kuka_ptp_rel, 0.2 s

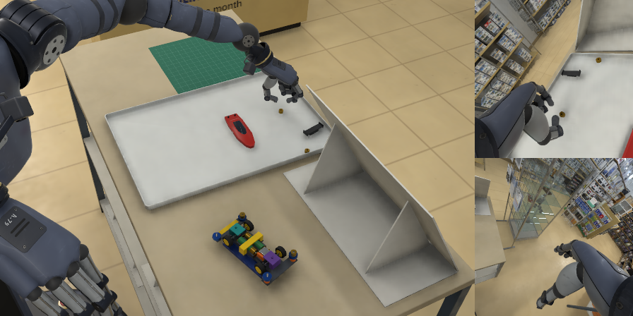R joints 112 52 -75 118 84 -97 65, 472 -189 468, 0 0 -100, 100 0 0, 96, tips 15 -12 123, 21 106 124, 4 106 125, -13 107 122, -28 104 102. L joints -20 73 2 59 100 -31 -24, 386 735 37, 0 0 -100, -94 -35 0, 11, tips 17 -28 106, 18 -66 108, 7 -44 74, -10 -40 66, -22 -39 60. Torso joints 736. Base. Camera 789 -417 1010, -30 65 -70, 91 42 0

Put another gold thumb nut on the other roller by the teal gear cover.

R: PTP_REL {A1 0.02, A2 -0.07, A3 -0.01, A4 -0.01, A5 0.00, A6 -0.03, A7 0.05}
L: PTP_REL {A1 0.29, A2 -0.13, A3 -0.10, A4 -0.23, A5 0.01, A6 -0.12, A7 -0.24}
L: GRIP(11.2)
